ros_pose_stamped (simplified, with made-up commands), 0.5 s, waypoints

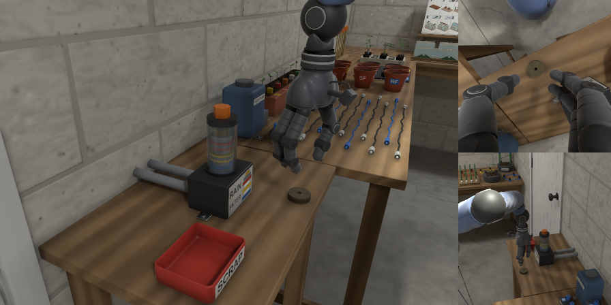R 583 -73 100, 1 0 -100, 22 97 0, 56, tips 0 -40 177, 15 38 178, -15 39 178. Camera 272 492 398, 61 -67 -42, -73 -68 2
pose: {position: {x: 0.5828, y: -0.0730, z: 0.1003}, orientation: {x: 0.113, y: 0.994, z: 0.001, w: 0.003}}
gripper: {position: 0.0557}
thumb: {thumb_x: 0.0000, thumb_y: -0.0397, thumb_z: 0.1769}
index: {index_x: 0.0152, index_y: 0.0382, index_z: 0.1782}
middle: {middle_x: -0.0152, middle_y: 0.0388, middle_z: 0.1777}

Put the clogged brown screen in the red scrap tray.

pose: {position: {x: 0.5842, y: -0.0721, z: 0.0207}, orientation: {x: 0.110, y: 0.994, z: 0.002, w: 0.004}}
thumb: {thumb_x: 0.0000, thumb_y: -0.0397, thumb_z: 0.1770}
index: {index_x: 0.0152, index_y: 0.0383, index_z: 0.1781}
middle: {middle_x: -0.0152, middle_y: 0.0394, middle_z: 0.1776}
